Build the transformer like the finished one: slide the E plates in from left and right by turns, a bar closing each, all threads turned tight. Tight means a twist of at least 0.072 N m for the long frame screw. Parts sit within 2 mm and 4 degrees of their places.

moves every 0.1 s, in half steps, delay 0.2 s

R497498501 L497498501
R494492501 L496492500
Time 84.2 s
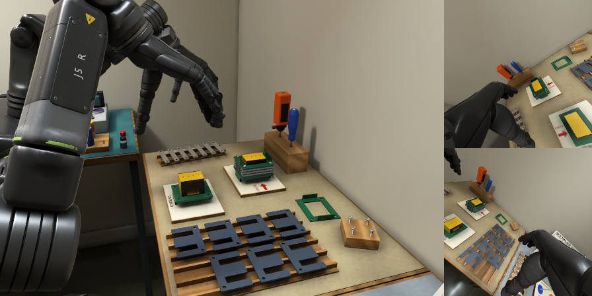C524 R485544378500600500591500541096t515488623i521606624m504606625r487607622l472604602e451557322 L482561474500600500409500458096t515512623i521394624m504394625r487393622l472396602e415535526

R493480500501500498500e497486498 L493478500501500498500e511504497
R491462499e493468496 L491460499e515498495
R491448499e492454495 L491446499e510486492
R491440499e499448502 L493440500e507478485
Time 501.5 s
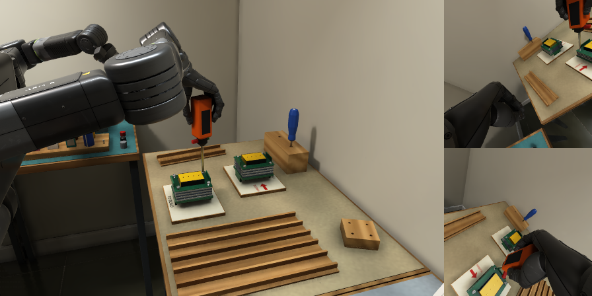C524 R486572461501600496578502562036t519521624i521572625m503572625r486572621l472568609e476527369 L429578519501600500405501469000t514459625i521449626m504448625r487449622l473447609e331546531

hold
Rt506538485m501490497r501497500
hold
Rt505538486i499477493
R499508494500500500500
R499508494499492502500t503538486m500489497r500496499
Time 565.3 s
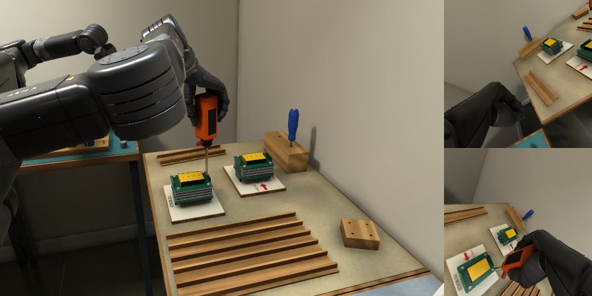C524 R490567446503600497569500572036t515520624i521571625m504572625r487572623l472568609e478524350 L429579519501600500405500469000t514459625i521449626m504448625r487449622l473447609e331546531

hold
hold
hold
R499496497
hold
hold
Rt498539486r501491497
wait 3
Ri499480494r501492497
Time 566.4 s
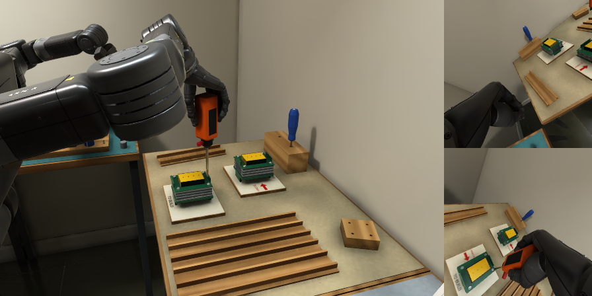C524 R490567446503600497569500572036t514520624i521570625m504572625r487572622l472568609e478524350 L429579519501600500405500469000t514459625i521449626m504448625r487449622l473447609e331546531

hold
hold
Rt502540486r501493498
hold
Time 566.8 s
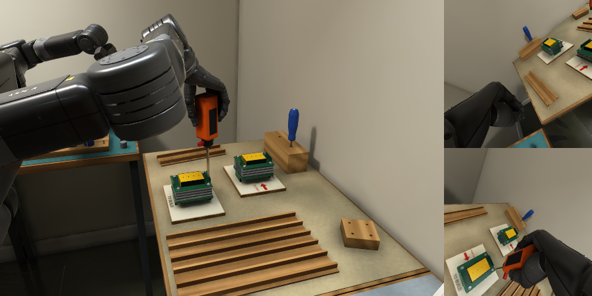C524 R490567446503600497569500572036t513520624i520570625m503572625r487573622l472568609e478524350 L429579519501600500405500469000t514459625i521449626m504448625r487449622l473447609e331546531

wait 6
Rt503540485
hold
hold
hold
hold
hold
Rt504540485
hold
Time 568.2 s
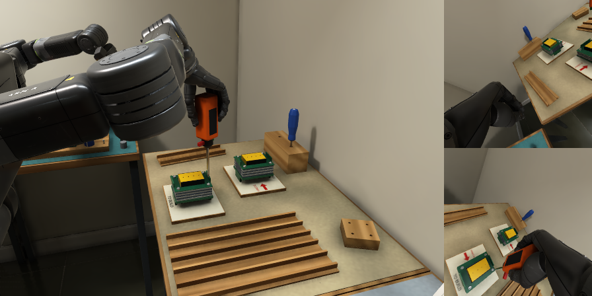C524 R490567446503600497569500572036t513520624i520570625m503572625r487573622l472568609e478524350 L429579519501600500405500469000t514459625i521449626m504448625r487449622l473447609e331546531

hold
hold
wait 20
Rt504540485r500494499
hold
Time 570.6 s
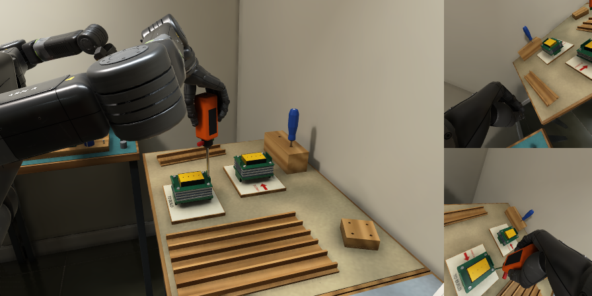C524 R490567446503600497569500572036t514520624i520571625m503572625r487572622l472568609e478524350 L429579519501600500405500469000t514459625i521449626m504448625r487449622l473447609e331546531

hold
hold
hold
hold
hold
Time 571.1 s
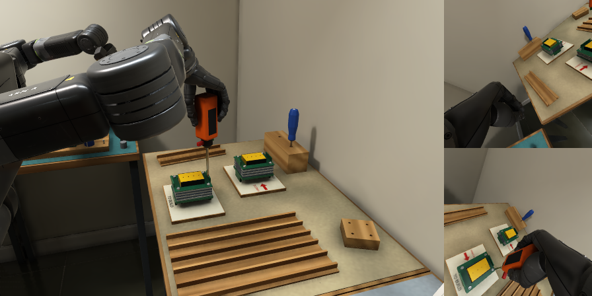C524 R490567446503600497569500572036t515520624i520571625m503572625r487572622l472568609e478524350 L429579519501600500405500469000t514459625i521449626m504448625r487449622l473447609e331546531

hold
hold
hold
hold
Rt502539485r501494498
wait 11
Rt501539485i501479494
hold
hold
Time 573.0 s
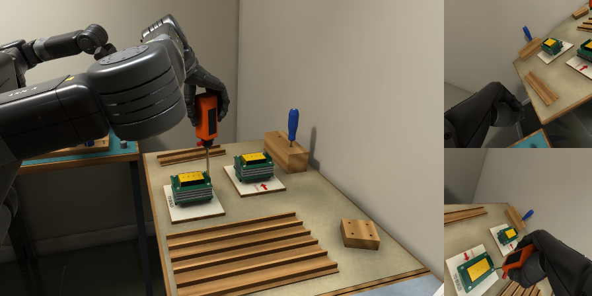C524 R490567446503600497569500572036t515520624i520571625m503572625r487572621l472568609e478524350 L429579519501600500405500469000t514459625i521449626m504448625r487449622l473447609e331546531

hold
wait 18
R501496494500502500500
R508494479502506501500e497490486
R518490460502514501500
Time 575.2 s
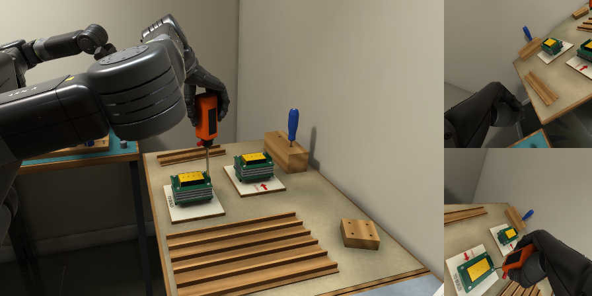C524 R490567446503600497569500572036t515520624i522571625m504572625r487572621l472568609e478524350 L429579519501600500405500469000t514459625i521449626m504448625r487449622l473447609e331546531

R529486435502522501500
R538482417502530501500
R541482408502534501500
R544482407502534501500
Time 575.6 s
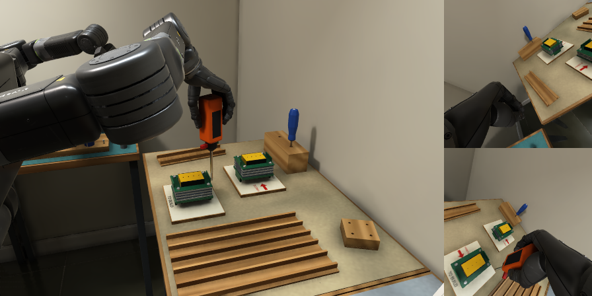C524 R494566437502600497577500564036t515520624i522571625m504572625r487572621l472568609e477523345 L429579519501600500405500469000t514459625i521449626m504448625r487449622l473447609e331546531

R544482407502534501500e485496437
R543482409502532501500e482490439
R538482417500530500500
R532484430500526500500
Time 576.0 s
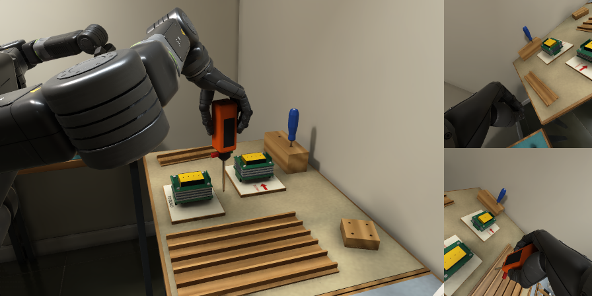C524 R503563420500600499589500545036t515520624i522571625m504572625r487572621l472568609e475523331 L430578519501600500405500469000t514459625i521449626m504448625r487449622l473447609e331546531

R519490458500516500500
R510494480
hold
hold
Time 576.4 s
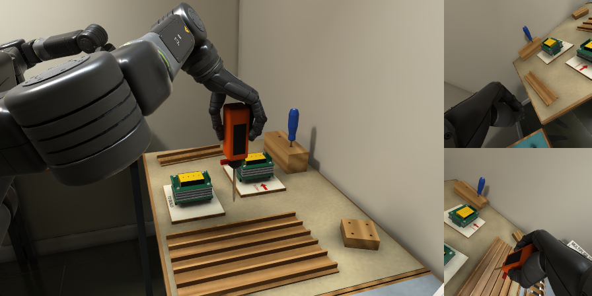C524 R508561408500600500595500531036t515520624i522571625m504572625r487572621l472568609e473522323 L429579519501600500405500469000t514459625i521449626m504448625r487449622l473447609e331545531

hold
hold
B501501502
B503502510
B508504523
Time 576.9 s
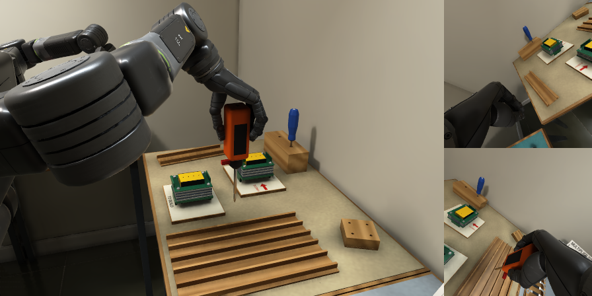C524 R509561408500600499595500531036t515520624i522571625m504572625r487572621l472568609e472523322 L429579519501600500405500469000t514459625i521449626m504448625r487449622l473447609e331545531

B513507538
B518510551
B520513561
B523515569
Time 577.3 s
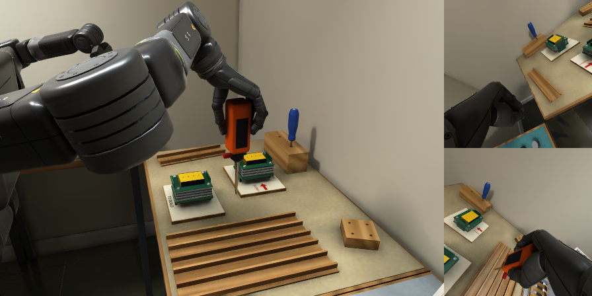C524 R510560418500600500593500537036t515520624i522571625m504572625r487572621l472568609e479523331 L424578524501600500407501463000t514459625i521449626m504448625r487449622l473447609e325545531

B525516574
B525515575
B524515573
B523514570
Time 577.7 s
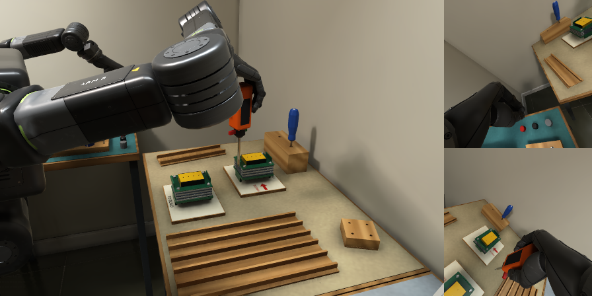C524 R511561454500600499584500554036t515520624i522571625m504572625r487572621l472568609e498523362 L406578541501600500416500446000t514459625i521449626m504448625r487449622l473447609e308545528

B520513562
B517511552
B513508539
B509505525
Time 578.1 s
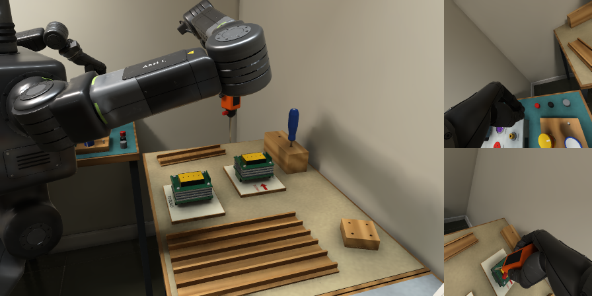C524 R504561490500600499571501570036t515520624i522571625m504572625r487572621l472568609e510522397 L384579554501600500429500430000t514459625i521449626m504448625r487449622l473447609e290545520

hold
hold
hold
hold
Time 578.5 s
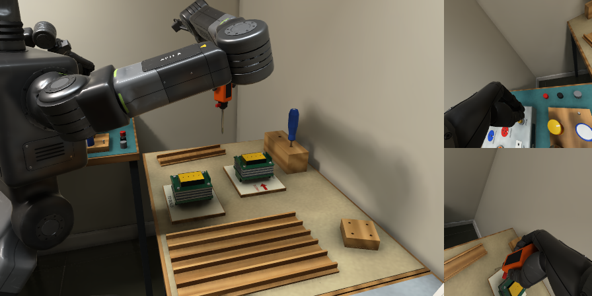C524 R499561504500600499565500576036t515520624i522571625m504572625r487572621l472568609e513522411 L374579558501600500435500424000t514459625i521449626m504448625r487449622l473447609e284545517

hold
hold
hold
hold
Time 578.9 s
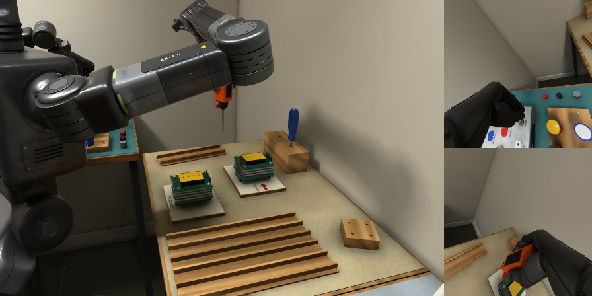C524 R500561503500600499566500576036t515520624i522571625m504572625r487572621l472568609e513522411 L375578557501600500435501424000t514459625i521449626m504448625r487449622l473447609e284545517

hold
hold
Rt503539485i498479494m501489497r500494499
hold
hold
